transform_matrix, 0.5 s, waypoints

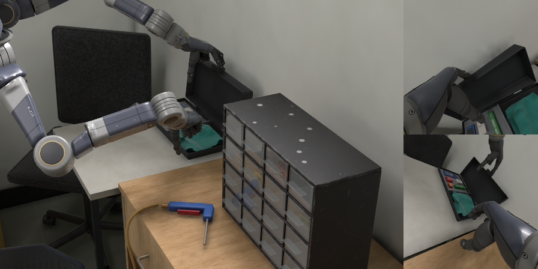R 573 -207 79, 10 18 -98, 48 85 20, 60, tips 15 9 124, 24 84 126, 6 84 126, -10 40 66, -22 39 60. L 694 62 170, 17 5 -98, -95 -27 -18, 96, tips 15 12 123, 24 -103 125, 7 -106 125, -10 -40 66, -21 -40 59. Base. Camera 314 -1838 996, 17 86 -48, 98 -19 0
right matrix: -0.869 0.484 0.104 0.573 0.495 0.851 0.176 -0.207 -0.003 0.205 -0.979 0.079; gripper: 0.060; thumb: 0.015 0.009 0.124; index: 0.024 0.084 0.126; middle: 0.006 0.084 0.126; ring: -0.010 0.040 0.066; little: -0.022 0.039 0.060
left matrix: 0.279 -0.945 0.168 0.694 -0.960 -0.274 0.051 0.062 -0.002 -0.176 -0.984 0.170; gripper: 0.096; thumb: 0.015 0.012 0.123; index: 0.024 -0.103 0.125; middle: 0.007 -0.106 0.125; ring: -0.010 -0.040 0.066; little: -0.021 -0.040 0.059
base: 0.000 0.000 0.000

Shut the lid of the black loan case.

right matrix: -0.872 0.479 0.105 0.572 0.490 0.853 0.181 -0.208 -0.003 0.209 -0.978 0.079; gripper: 0.059; thumb: 0.015 0.010 0.124; index: 0.023 0.084 0.126; little: -0.021 0.039 0.060
left matrix: 0.278 -0.946 0.168 0.608 -0.961 -0.272 0.053 0.038 -0.005 -0.176 -0.984 0.170; index: 0.024 -0.107 0.124; little: -0.021 -0.040 0.058
base: 0.000 0.001 -0.001
